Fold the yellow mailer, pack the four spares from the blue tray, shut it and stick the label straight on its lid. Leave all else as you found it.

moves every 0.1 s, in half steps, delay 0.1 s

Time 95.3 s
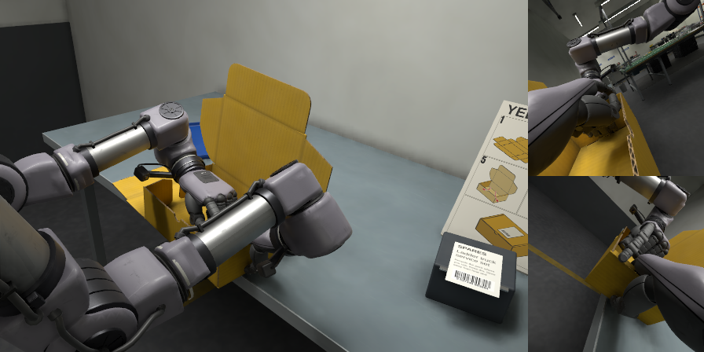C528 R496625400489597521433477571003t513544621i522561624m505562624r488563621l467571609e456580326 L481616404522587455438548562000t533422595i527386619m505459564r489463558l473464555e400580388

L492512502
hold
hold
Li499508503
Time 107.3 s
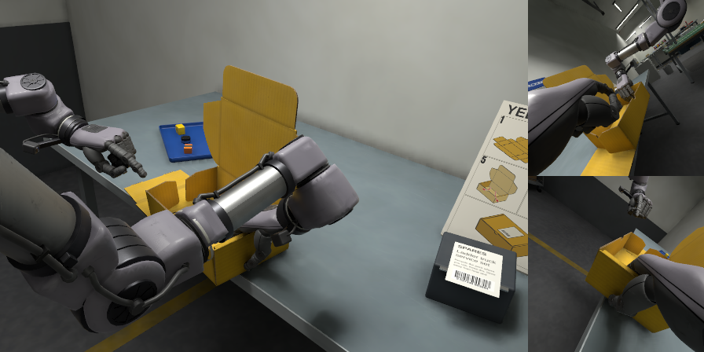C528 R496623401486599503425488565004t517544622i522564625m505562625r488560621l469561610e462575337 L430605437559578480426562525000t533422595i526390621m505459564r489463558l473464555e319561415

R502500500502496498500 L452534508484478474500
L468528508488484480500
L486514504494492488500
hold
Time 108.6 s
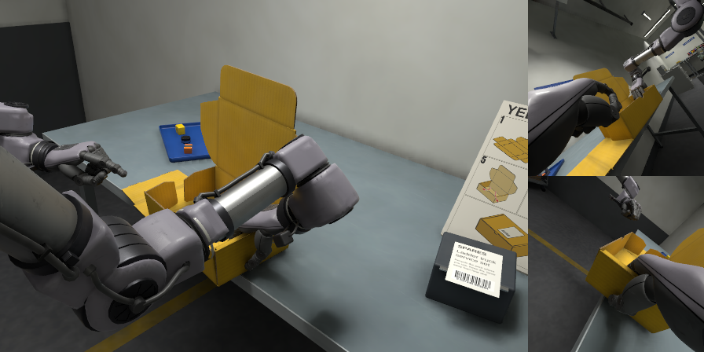C528 R497623401487599503424488563004t517544623i522564625m505562625r488560621l469561610e462574337 L424609439572567482434574511000t533422595i526390621m505459564r489463558l473464555e315558414

hold
R502500496 L502500498
R506500488 L508500492 B501503503
R512500478500502500500 L516500484500502500500 B502506506
R516500470502504500500t499515493i499489496 L520500480500504500500 B503509510
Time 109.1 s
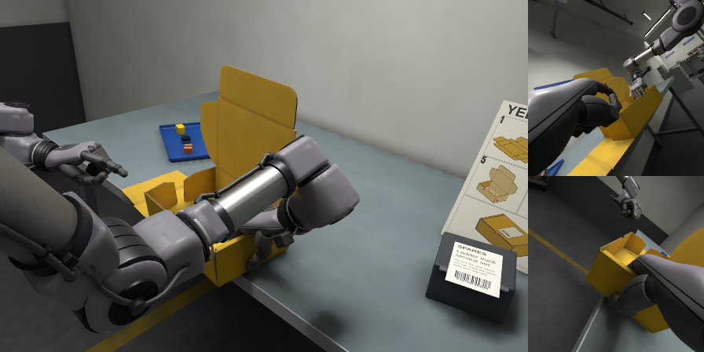C528 R497623400487599503423488563004t517544623i522564625m505562625r488560621l469561610e462575336 L425609438572567482434574510000t533422595i526390621m505459564r489463558l473464555e314560413

R520500462502504500500 L526500478500506500500 B504511512
R524500456500506500500 L530500472500506500500 B504513513
R524500456 L532500470500506500500 B504513514
R522500460500504500500 L528500472500504500500 B504512513
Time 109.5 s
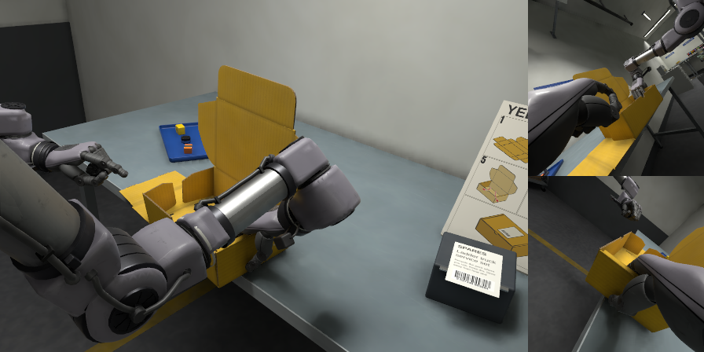C528 R497623400487599504424487563004t516544622i522564624m505562625r488560621l469561610e463578336 L425609439572567481434574511000t533422595i526390621m505459564r489463558l473464555e313566409

R518500464500504500500 L526500476500504500500 B504511512
R516500472500504498500 L520500482 B503508509
R510500484 L512500488500502500500 B501505506
R504500492500500500500
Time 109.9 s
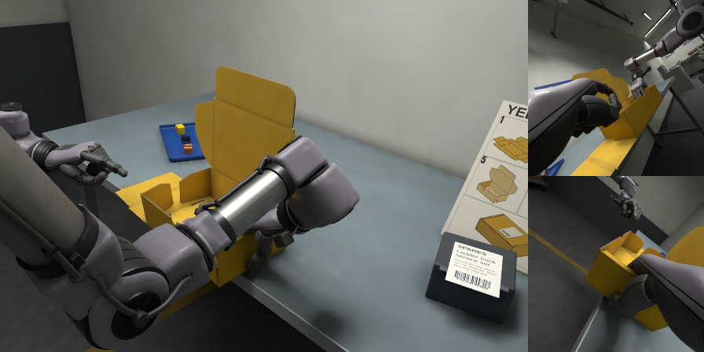C528 R497623401487599504423488563004t516544622i522564624m505562625r488561621l469561610e463580335 L424609439572567482434574510000t533422595i526390621m505459564r489463558l473464555e313570406

hold
hold
hold
hold
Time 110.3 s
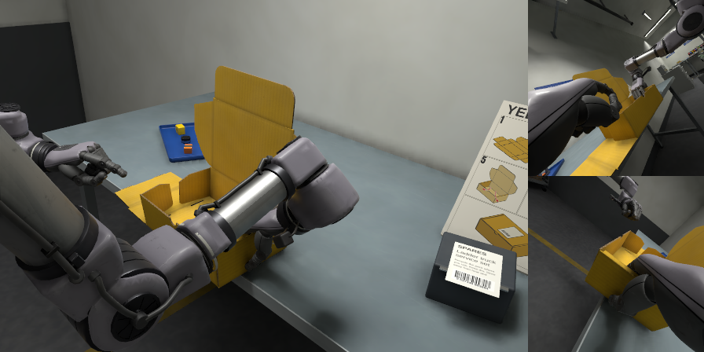C528 R497623401487599503423488563004t516544622i522564624m505562625r488561621l469561610e463580335 L424609438572567482434574510000t533422595i526390621m505459564r489463558l473464555e313570406

hold
Lt500502503m500501501
Lt499517517i500501501m500502514r500502506l500501501
Lt494543529i500503502m500487543r501499532l501506515
Lt489567527i499506503m500453557r499475557l499491543
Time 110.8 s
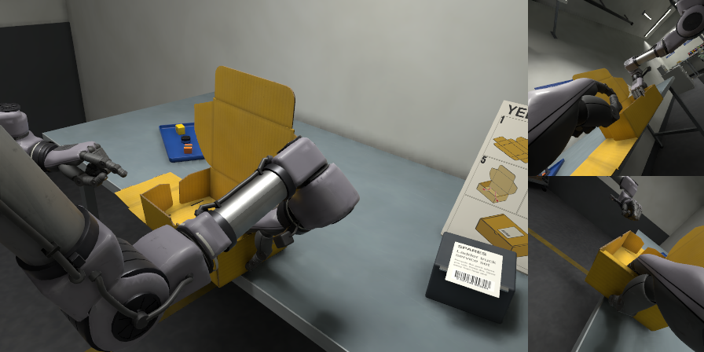C528 R497623401487599503423488563004t516544622i522564624m505562625r488561621l469561610e463580335 L424609438572567482434574510000t532431605i526390622m505462572r489465562l473465556e313570406

Lt485572512i499505502m500442544r496438555l491455552
Lt488548501i500502501m500453519r495438532l487433533
Lt492526496m500476502l488443506
Lt497510498i500499500m500486500r498484498l495476495
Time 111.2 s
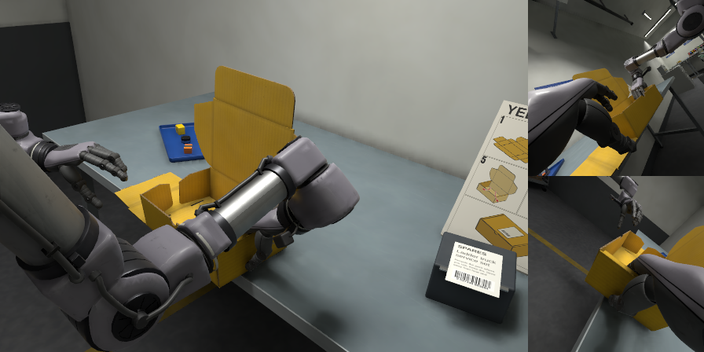C528 R497623401487599503423488563004t516544622i522564624m505562625r488561621l469561610e463580335 L424609438572567482434574510090t517505625i526395624m505405626r485407624l464415610e313570406

Lt499505499r499490498l498490495
hold
Lm500498500l499494497
R502500500500498502500
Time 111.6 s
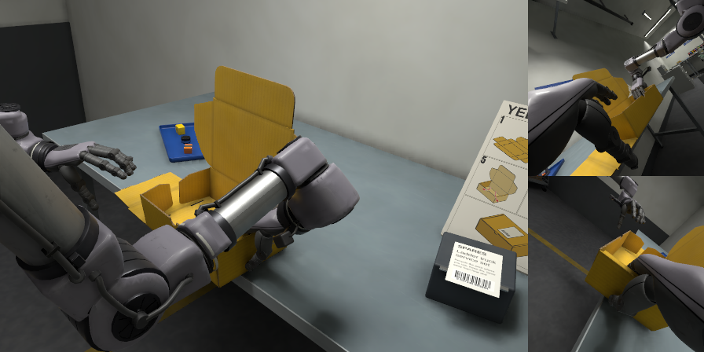C528 R497623401487599503423488563004t516544622i522564624m505562625r488561621l469561610e463580335 L424609438572567482434574510096t515512623i526394624m505394626r484394622l461401605e313570406

R504500502502494504500 L498500502
R506498504502492504500 L498500504
R504498502500492504500
R502500502498494502500
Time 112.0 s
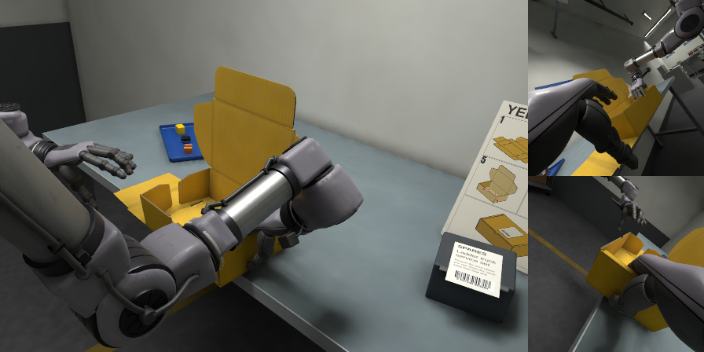C528 R498623401484599503421485560004t516544622i522564624m505562625r488561621l469561610e466578337 L424609439572567482434574510096t515512623i526394624m505394626r484394622l460398603e313570406

hold
R500504502498500500500
R500506500498500498500
R500504500
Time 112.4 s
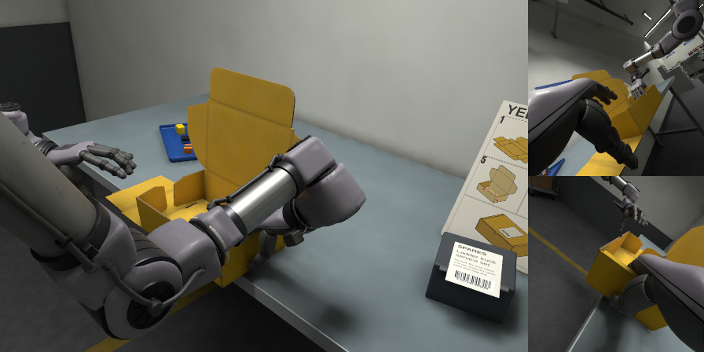C528 R498623401484599501420486559004t516544622i522564624m505562625r488561621l469561610e466578338 L424609439572567482434574510096t515512623i526394624m505394626r484394622l460398603e313570406

R500502500
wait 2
Rt500509497i499493498m500497499r500499500
Rt500501500i500499500m500499500r500499500
Rt500499500i500501500m500501500r500501500l500501500
hold
Rt500500499i500501500m500501500r500502500l500502500
Rt500499500i500501500m500501500
Rt500496500i500504500m500504500r500504500l499504500
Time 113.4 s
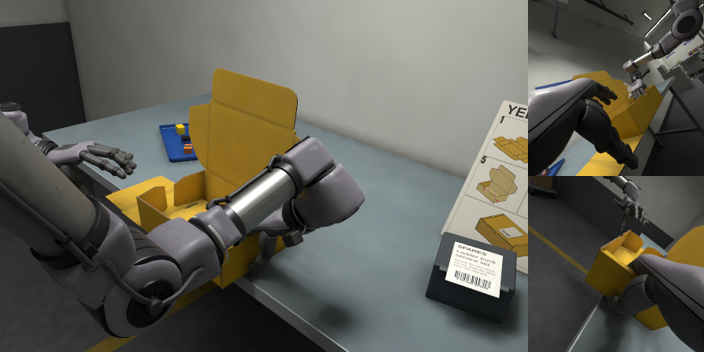C528 R498624401484599501420487558008t516542622i522566625m505564625r488563621l469563610e466578338 L424609439572567482434574510096t515512623i526394624m505394626r484394622l460398603e313570406

Rt499485501i501510500m500508500r499508500l498508500
Rt499480501i501514500m500511500r499511500l498511500
Rt499480501i501513500m500512500r499512500l498510500
Rt500487501i501508501l498508500
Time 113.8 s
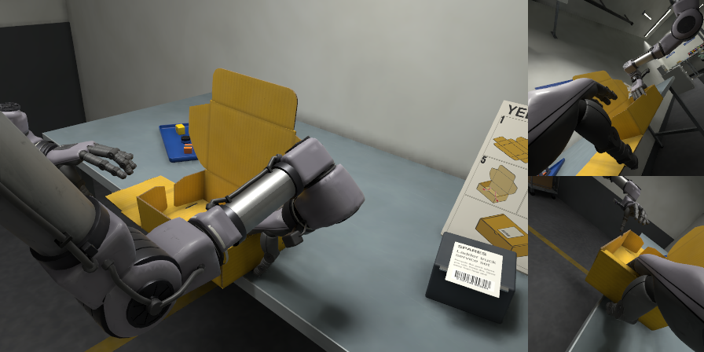C528 R498624401484599501420487558039t515523624i523580625m505575625r487574621l466574610e466578338 L424609439572567482434574510096t515512623i526394624m505394626r484394622l460398603e313570406

Ri500503500m500503500
Rt500497500i500499500
Ri500498500m500499500
R498500504500502498500t500499500i500497500
R494500512500506490500i500497500
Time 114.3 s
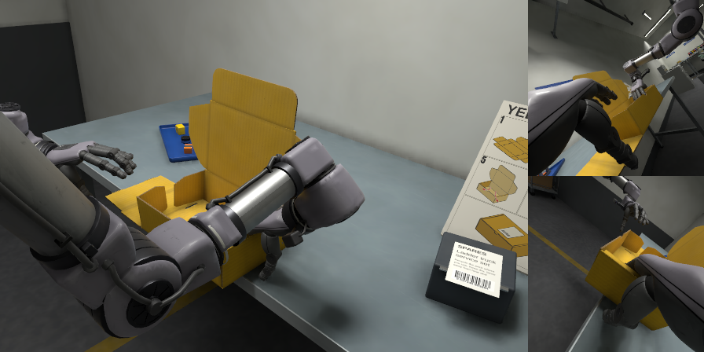C528 R498624401485599501420487559048t515517624i524581625m505578625r486578621l465578610e466578338 L424609439572567482434574510096t515512623i526394624m505394626r484394622l460398603e313570406

R490500520500510482500i500497500 L488514500500498500500t500498501i499505502m500503500r500502500l500502501
R486500524500512478500 L458546500498490498500m500501500r500505500l501503502
R488502518500510482500 L432574500494482496500t500486503i499510502m500504500
R494506508500506490500 L424586502494478494500t500498501i500502500m500501500r500501500l500499500
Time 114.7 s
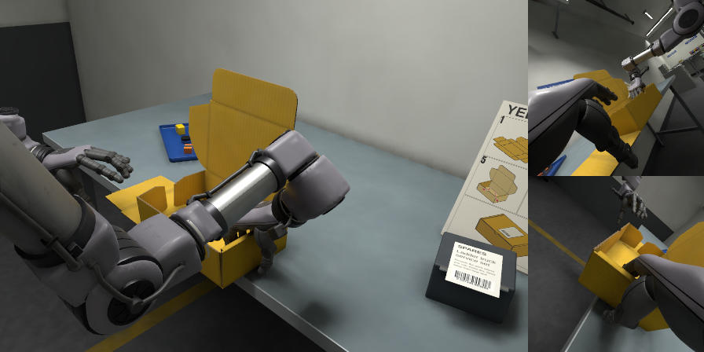C528 R496624406497600502424497564047t515516624i523578625m505578625r486578621l465578610e457579341 L418616439574566485434575506096t515510624i525399626m505395626r484398622l461400604e310568405

R500510502 L430588506494476494500t500496501r500501500l500501500
R504514500 L438594512494474494500t500504499m500502500
R502520500 L450592520496470494500r500501500
R502526498 L468592532496466494500i500499500l500502501
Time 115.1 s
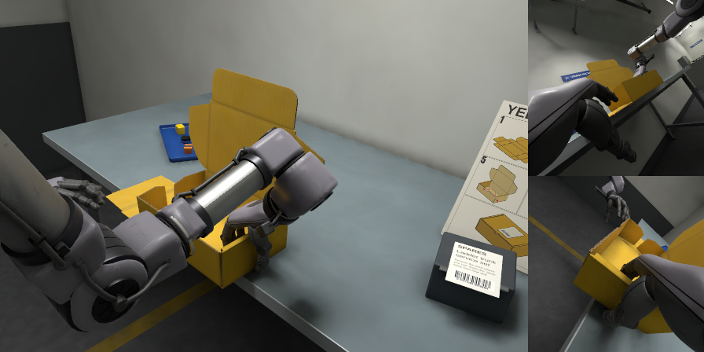C528 R496625406499600503424498565047t515516624i523578625m505578625r486578621l465578610e456579341 L404635442579562496438578491092t515506625i525400626m505398626r484399622l461402605e313571401

R500528496m500500501 L490578542496468494500
R500528494i500500501 L518544548498480498500
Ri500500502 L534510548500492502500
L538494546
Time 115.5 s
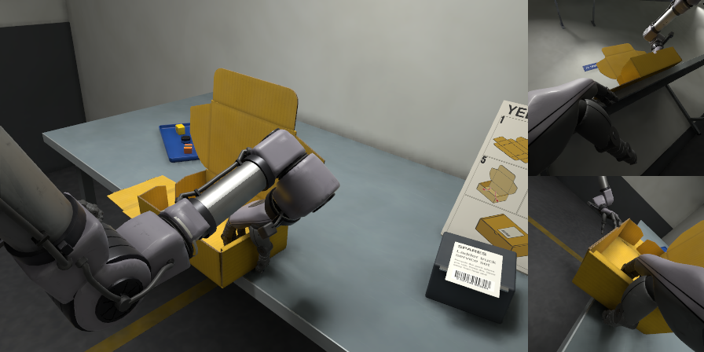C528 R496625407499600503424497565046t515516624i523578624m505577624r486578621l465578610e457579341 L405647451581558510445580478093t515507624i525399626m505399626r484399622l461403606e325577404

Ri500500502m500501502 L532482538t500499500i500501500r500501500l500499500
L516460520500500500500t500495501i500502501m500501500
L502446506500500498500t500487502i500506501m500503500r500503500l500501500
Rt499499500 L500440500502500498500t500476502i499512502m500506500
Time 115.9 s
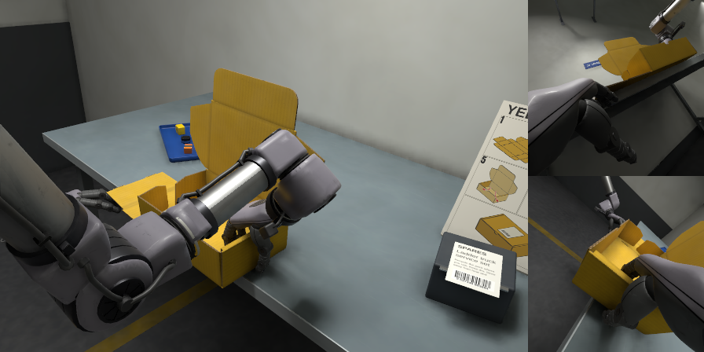C528 R496625407498600504424496565046t515516624i523577625m505577625r486578621l465578610e457579341 L410641458581558510445580478090t515505625i525400626m505400626r484400622l461402606e323576406

R498530494496502494500 L506440498504502496500t500474501i499513501m500507500r500504500l500502501
Rm500502501 L512440496504506494500t501467496i499517500m500510500
Ri500501501 L516442494504508496500t501481497i499511500r500504500l501503502
L520444494506508496500t500517499i500502498m500507500r501512500l501506502
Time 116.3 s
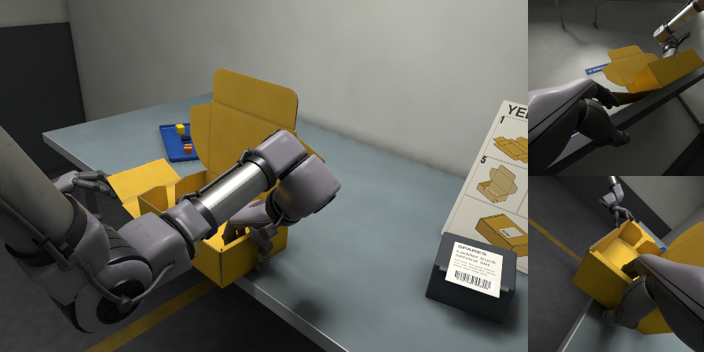C528 R496625407498600504424495565046t515516624i523577625m505577625r486578621l465578610e457579340 L413629457582556509446582481041t516471625i524418627m505410626r485404622l462404606e316572406

L524444494506512498500t499521500m500508499r501513500l502510503
Rm500503501 L526448492506514498500t499521500i501493499m500503500r501506500l501506502
Rt499500500i500502501 L530450490506516498500t499501499i500502499m500508499r501507500l502508501
L536454488506520500500t500501500i500499500m500501500r500502500l500502500
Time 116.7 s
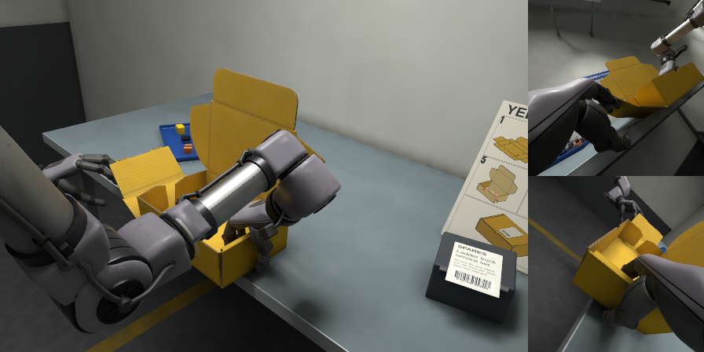C528 R496625407498600504424495565046t515516624i523577625m505577625r486578621l465578610e457579340 L418617455584554504446584490057t515489625i524418626m505418625r486415622l464413610e314570408

L542458488506524500500t500503500i500496499m500496500r500498500l500499500
Rt498500501m500503501 L544466488506524500500t500506500i501491500m500492501r499494500l500498500
L548472486504526500500t500501500i500495500m500497500r500499500l500501500
L550476484504528500500t500500499i500496500m500499500r500500499l500501500
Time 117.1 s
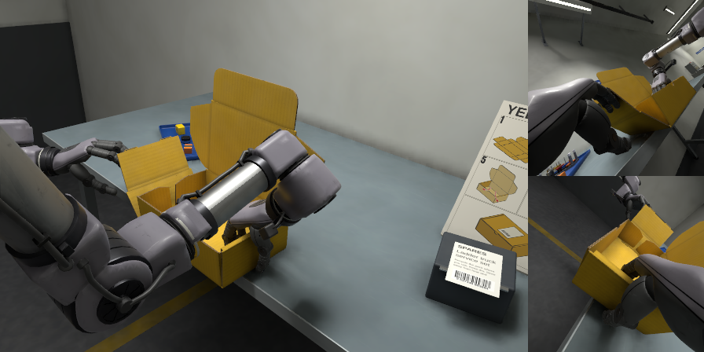C528 R496625407498600504424496565046t515517625i523578625m505578625r486578621l465578610e457579341 L427609452584554492446584502062t515492625i524415625m505415626r486414622l464415610e320573411

R498530496t498499500m500503501 L554480482502530498500t500497500i500501500m500503500r500503500l500501500
L554488482502530498500t500495500i500503500m500502500l500501500
Rt498498500 L546492486502524498500t501488500i499507500m500504500
L526496492500514498500t500501500i500501500m500501500
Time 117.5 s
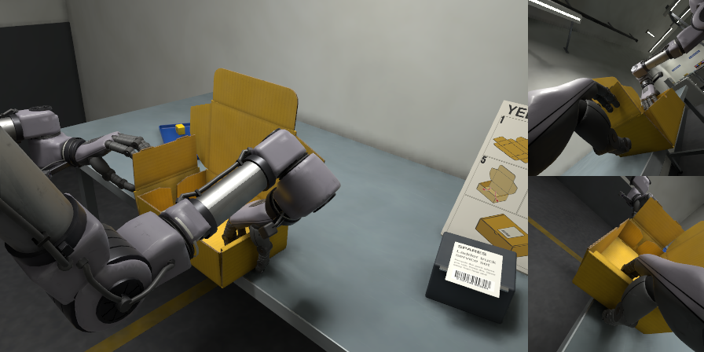C528 R496625407498600504424496565046t515517625i523578625m505578625r486578621l465578610e457579341 L439605448581553475449585516056t515488624i524417625m505417625r486416622l464416610e335579413

Rt498498500 L504500496500504500500t500503500
Rt498497499 Li500496500m500499500
hold
Lt500501500i500497500
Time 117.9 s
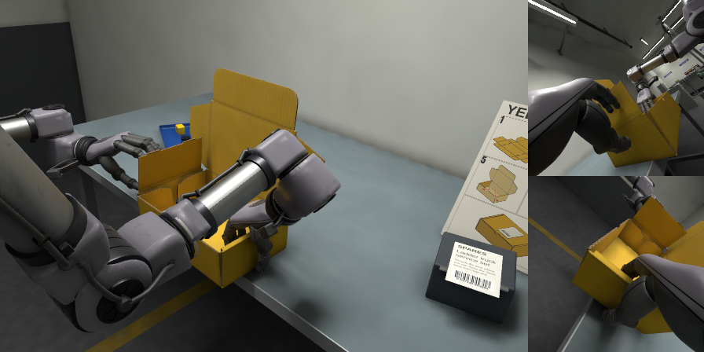C528 R496625407498600504424496565047t514516624i523578625m505578625r486578621l465578610e457579341 L441605447580553472450585518055t515489624i524418625m505418625r486417622l464417610e336579413

Rt501500500
Rt501501500 L498500502
hold
Rt501502500
L496500500
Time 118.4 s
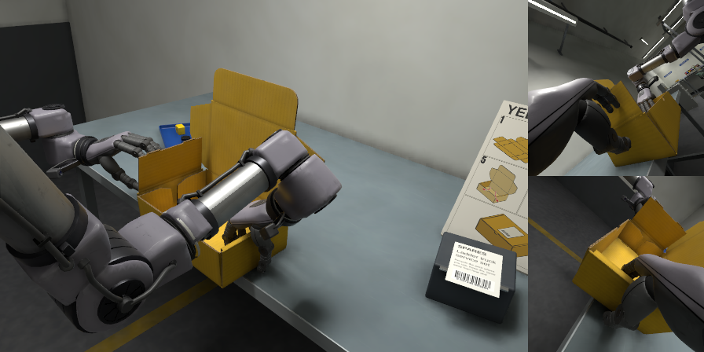C528 R496625407497600504424495565048t514514624i523578625m505578625r486578621l465578610e457579340 L441605447580553472450585518057t515489624i524417625m505417625r486417622l464417610e336579413

Rt502502501
hold
L500500500t500499500i500500501m500501500r500501500
L516502500500510500500t500496500i500504500m500504500r500504500l501503500
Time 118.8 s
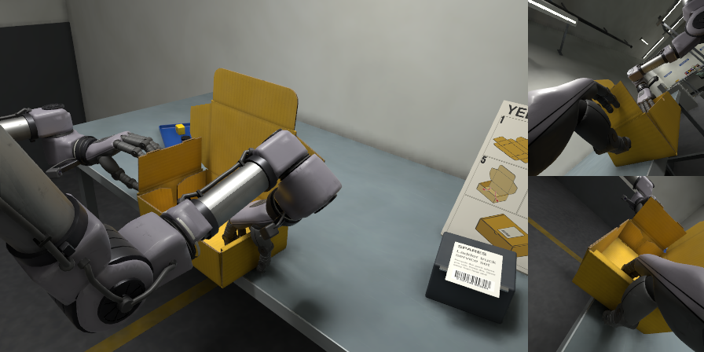C528 R496625407498600504424496565047t515516625i523578625m505578625r486578621l465578610e457579341 L441605447580553473450585518057t515489624i524417625m505417625r486417622l464417610e336579413

L536504500500522500500t500492500m500502500l501504500
L544508498500528500500t501481498i499510499m500505499
L540514494500526502500t500501500i500501500m500501500l500501500
L536518488510522518500t500505500i500498500
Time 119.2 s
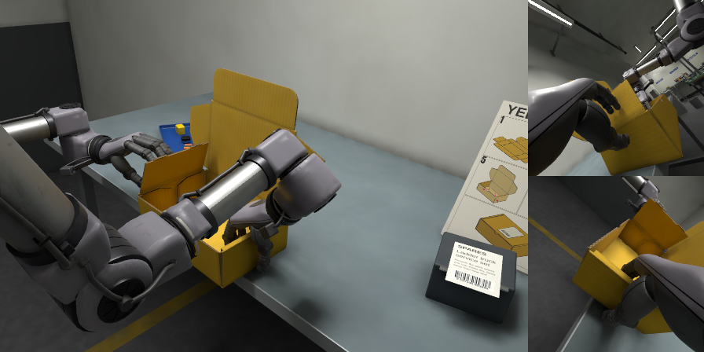C528 R496625407498600504424496565047t515516625i523578625m505578625r486578621l465578610e457579341 L448606446575553460454585525039t515477624i523423625m505421625r486420622l465421610e352580418

Rt502502500 L534518486522520538500
Rt502502499 L528520488530518548500t500504500i500497501m500499500
L522524490534514548500t500499500i500500501m500501500r500501500l500499500
L516528490536510544500t500496500i500502500r500504500l501503500
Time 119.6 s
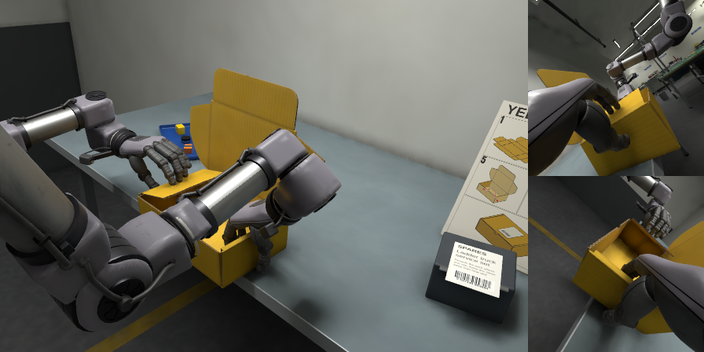C528 R496625407498600504424496565046t516517624i523578625m505578625r486578621l465578610e457579341 L454611444553575461440566545050t515485624i523420626m505420625r486421622l465420610e365582415

Rt499499500 L510528492538506540500t500492499i500505499m500503500r501506500l501506500
L504528492542502536500
L498530492544500534500t500494500i500504500m500503500r500501500l501504500
Ri500501501 L496532490540500528500t500496500i500503500m500503500r500502500
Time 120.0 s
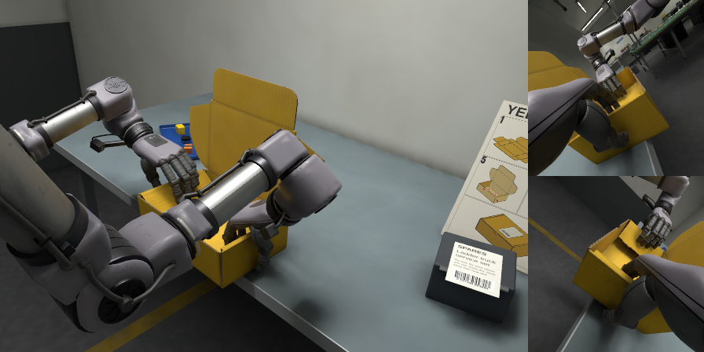C528 R496625407498600504424495565046t516517624i523578625m505578625r486578621l465578610e457579340 L455617443529595484428532561041t515479624i523423625m505422625r487425622l466426610e377583404

L492528492534498522500i500504500m500504500l500502500
Rt499498501 L488522496524498510500t501495499i500505499m500504499l501502500
L488518500512500500500t501493499i500505500r500502500l501503500
L488512504506500496500t501492499i500505500m500503500
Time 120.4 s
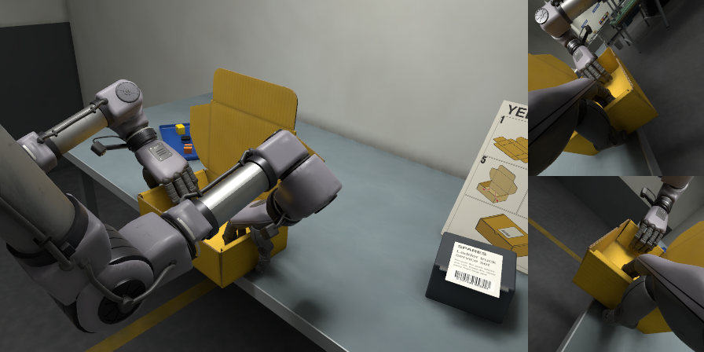C528 R496625407498600504424496565046t516517624i523578625m505578625r486578621l465578610e457579341 L454622443518598505424510565034t515476624i523427625m505426625r487426622l467428610e382584395

Rt498497500i500500501 L492506504t500493499i500505500m500503500r500502500
L494502502t500493499i500506499m500504500l501502500
L494502502t500492498i499507498m500505499r500502499l501503500
L494502504t501491498i499508498m500506499r500502499
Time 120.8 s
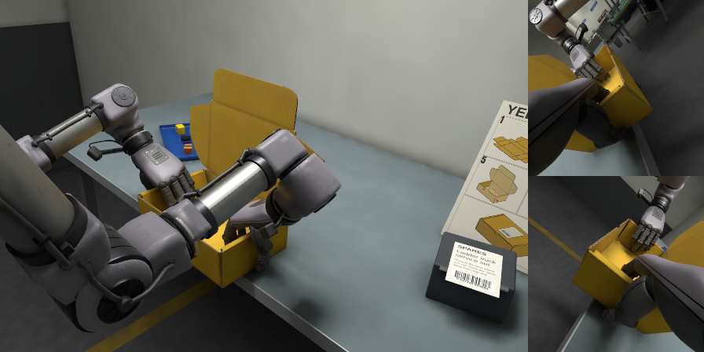C528 R496625407498600504424496565046t515517625i523578626m505578625r486578621l465578610e457579341 L453623443519598507425510565026t515470623i523429625m505428625r487428622l467431610e380584394

L492502504t501490498i499509499m500506499l501503499
Rt499497499m500502500 Lt501489497i499509499m500506499
L494502504t501488497i499510498m500507499
Lt502486496i499512497m500508498l500501500
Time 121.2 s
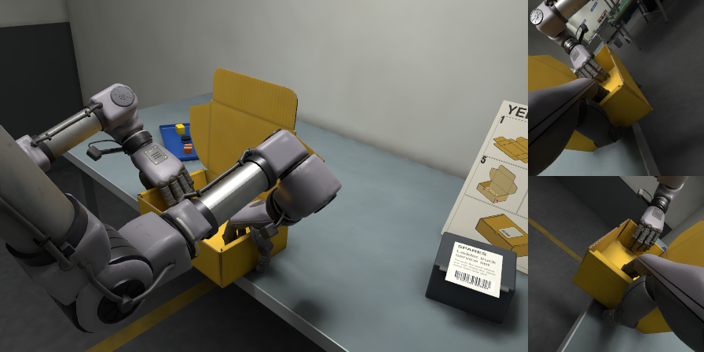C528 R496625407498600504424496565048t515515624i523578626m505578625r486578621l465578610e457579341 L453623444519598506425511565023t515469623i523430625m505430625r487429621l468433609e380584395

Rt500501500i500499500 L492502504t502485495r500502500
Lt502484495i499513497m500508498
Rt501502501m500500501 Lt502484494m500509497l500501500
Lt502483494i499514496r500502500
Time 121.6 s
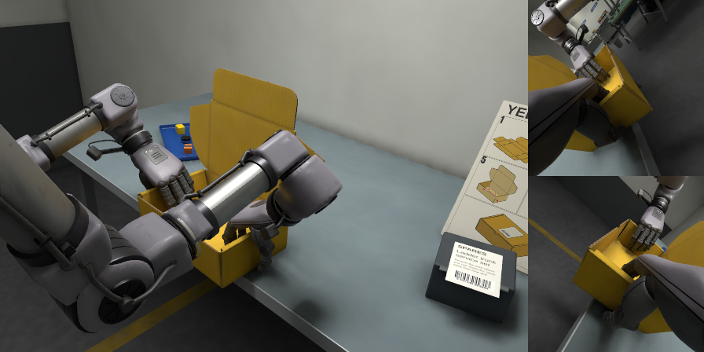C528 R496625407498600504424496565050t514514624i523579625m505580625r486578621l465578610e457579341 L453623444520598506425511565023t515468623i522430625m505430625r487430621l468432609e380584395

Rm500499501 Lt502482493r500503500l500502500
Rt501502500i500498501
L494502504t503480493i499515496m500510497l500502500
Rm500498501 Lt503479492i499516496r500504499l500502500
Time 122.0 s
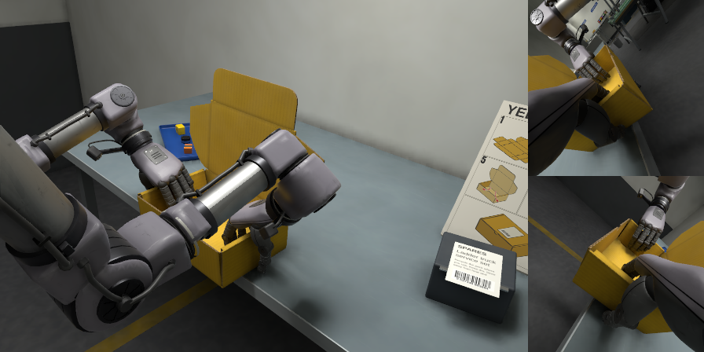C528 R496625407498600504424496565049t515515624i523578625m505579625r486578621l465578610e457579341 L453623444520598506425511565022t515467623i522431625m505430625r487430622l468433609e380584395

Rt501503500
Ri500498501 L494500504t503477490i499517495m500511496l499502500
Rt501504500 Lt503475490i499518495m500512496l499503500
Rm500498501 L494498502t503474489l499503500
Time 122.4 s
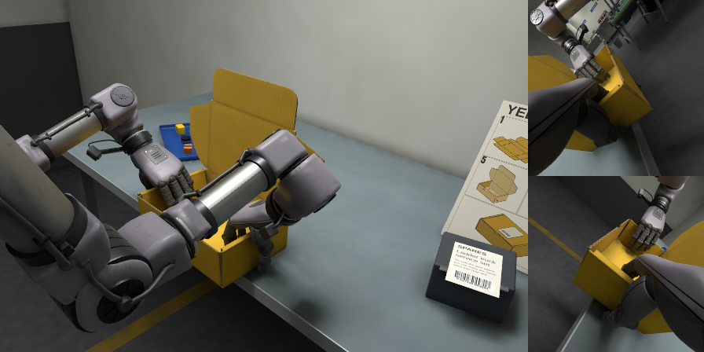C528 R496625407498600504424496565049t515514624i523578625m505579625r486578621l465578610e457579341 L452623444519598506425511565018t515466622i522433625m505432624r487432621l468433610e380584395

Lt503474489i499516495m500510497r500503500l499503499
Rt501505500 Lt504473488i499516495m500510497r500503500l499504499
Ri500499501 Lt504473488i499515495m500510497r500503500l499503499
Lt504472487i499515495m500509497r500503499l498502500
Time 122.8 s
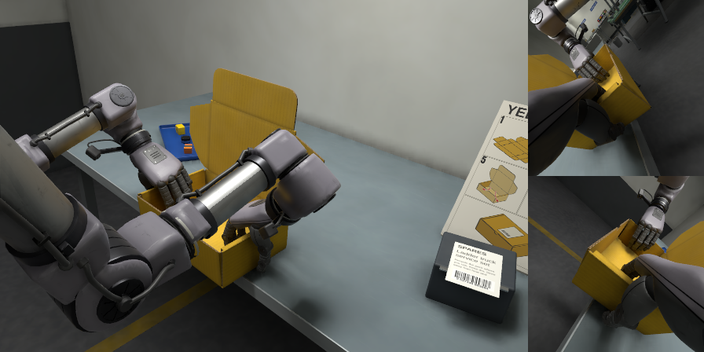C528 R496625407498600504424496565047t515515625i523577625m505577625r486578621l465578610e457579341 L452623444519598507425510565008t515462622i522440624m505438623r488435621l468436609e379584395

Rt501505500 Lt504472486i499513495m500508497r500503499l498502500
Lt504471485i499514495m500508497r500503500l498502500
Ri500501502 Lt505470484r500502500l498502500
Rm500501501 L502496498498500500500t505471485m500508497r500502500l497502500
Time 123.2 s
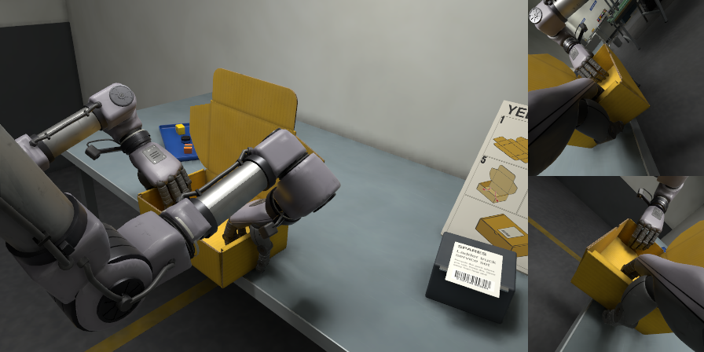C528 R496625407498600504424496565045t516517625i523576625m505576625r486578621l465578610e457579341 L451623445519598507425510565004t515460622i521442624m505441623r488438621l468437609e379584395

Ri500502502 L502496500488504510500t504476489i499511496m500507498l497502500
Rt499498500i500503501 L502496504480506518500t504479491i499509497m500506498l497502500
Rt499497500i500504501m500502500 L500494506478506522500t503482492i500508497m500505498l497502500
Rt499496500i500504500m500502500 L498490506478508522500t503484493r500501500l497501500
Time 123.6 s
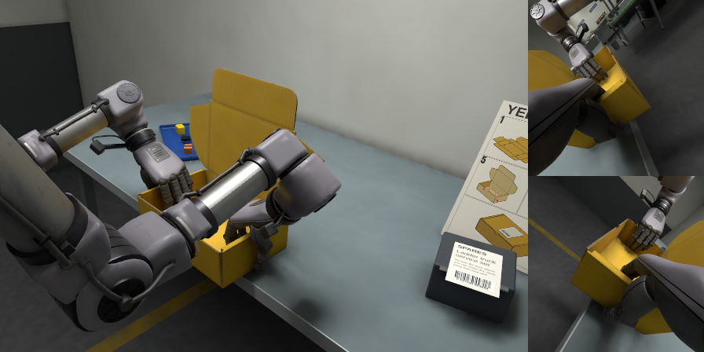C528 R496624407498600504424496565042t516519625i523576626m505577626r486578621l465578610e457579341 L451623445510599497426509566004t516460623i521441625m505441624r488439621l469437609e384582402

L498490506478508522500t502485494i500508497m500505499l496501500
Ri500503500m500501500 L498490506480506522500t502486494
L498494504482504522500t502488495m500505498
Ri500503501 L498498504486502518500t502489496
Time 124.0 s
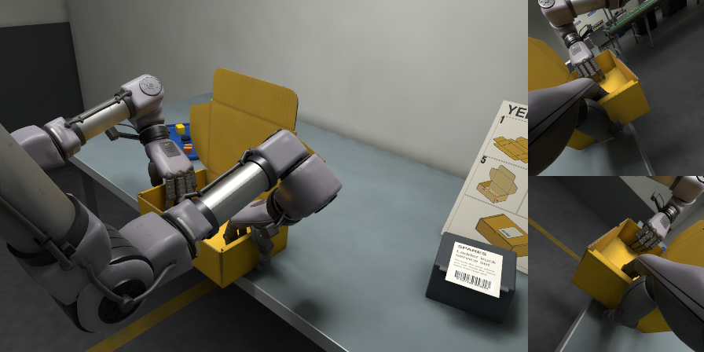C528 R497625407498600504424496565046t515517625i523577625m505578625r486578621l465578610e457579341 L451622445494598482428508569004t516459622i522440625m505440625r488439621l469438609e391577411

L496506504492500510500i500509497
L494514502496500506500
L492516500m500506498
L490522496498500502500t501489496
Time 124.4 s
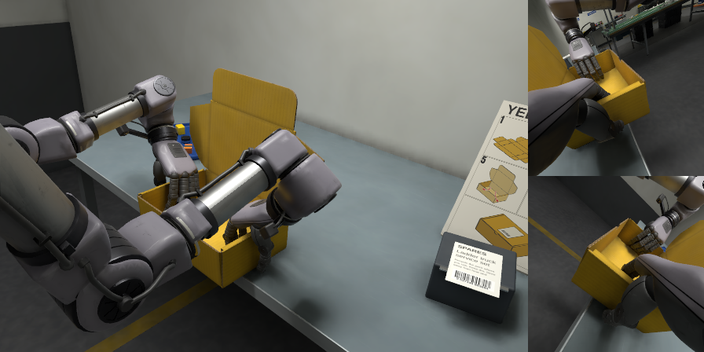C528 R497625407498600504424496565046t515517624i523577625m505578625r486578621l465578610e457579341 L451623445487596477428507569004t516459622i522440625m505440624r488439621l469438609e393575413

Rt499498500 L488526494498500504500t500490496
Rm500500501 L486528492496500504500
L486532492496500506500t500488496m500505499
L484534490494500508500
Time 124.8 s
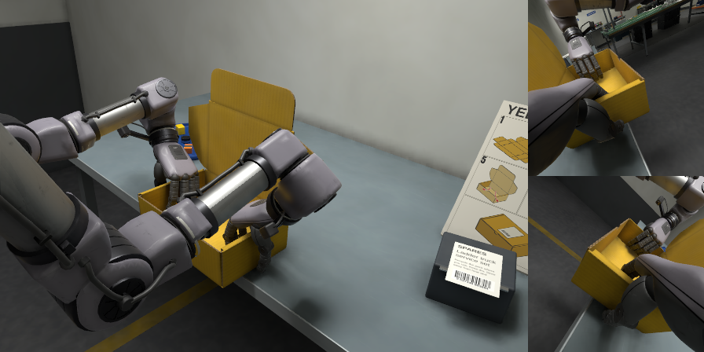C528 R497625407498600504424496565046t515516624i523577625m505578625r486578621l465578610e457579341 L451624445487596476428508569004t516459622i522440625m505440624r488439621l469438609e393575413

Ri500504502
L484532490494498510500
hold
hold
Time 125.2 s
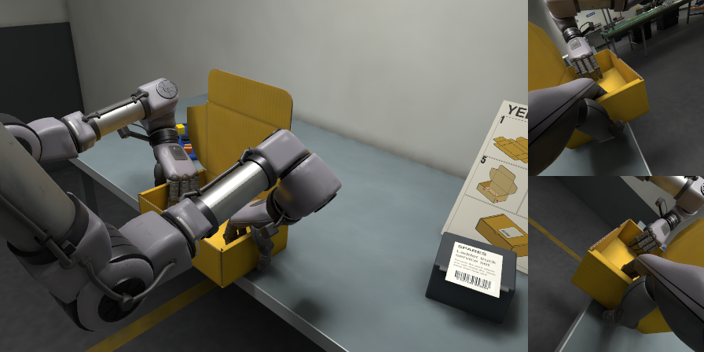C528 R497625407498600504424496565047t515515624i523577626m505578626r486578621l465578610e457579341 L452624445487596476429508570004t516460623i522440625m505441624r488439620l469438609e394575413

Rt500501500i500505501 L486520492498498504500t501486494i499509497r500499501
L490510494504496500500t501484494i499510497
L492500496508496494500t501484493m500505498r500500501
R494528492t501501500 L494494496512498486500r500501500
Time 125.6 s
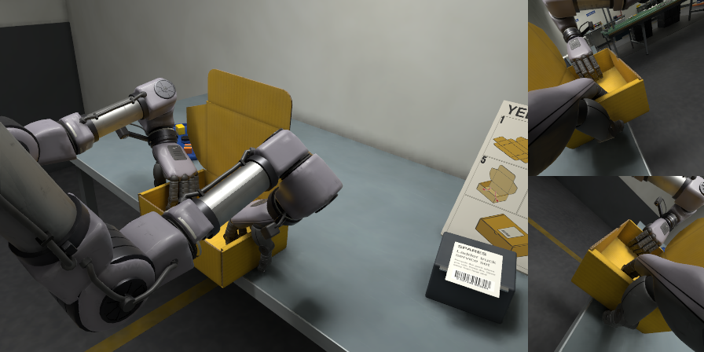C528 R497625407498600504424495565047t514515624i523577626m505578626r486578621l465578610e457579341 L451624445489597479428507569004t516459623i522440625m505440625r488438621l469438609e392577411

R494524492 L494492496516498482500t502484493i499512496m500507497
R494516492i500505501 L494492496520498480500r500502499
R494510494496504496500 L492496496522498478500
R494504492t500502500i500499500m500497500r500499500 L492500496520498480500
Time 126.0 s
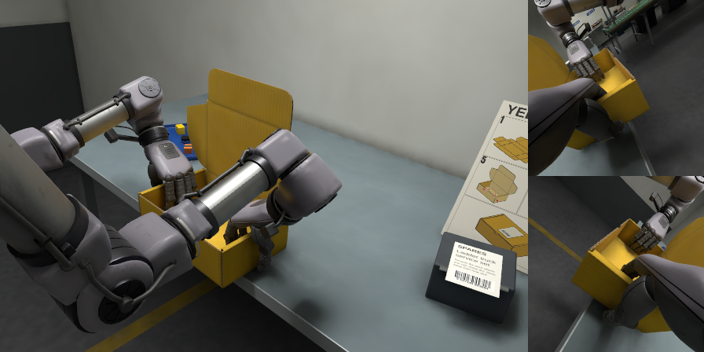C528 R497624407499600504425496566047t515516624i523578626m505579626r486578621l465578610e457580340 L451623445503600492428508569004t516459623i522441625m505440625r488439621l469438609e386581404

R496498484502504498500t500505500i499493499m500494499r500495500l501497500 L494500498512498488500
R500492480508506500500t500509500i499488499m500491499r501492500l501493500 L496500500
R504490476512506502500t500511500i499487500m500489500r501490500l502491500 L500502500
R504494478512506504500t500511500i499494500m500490500r501489500l502491500
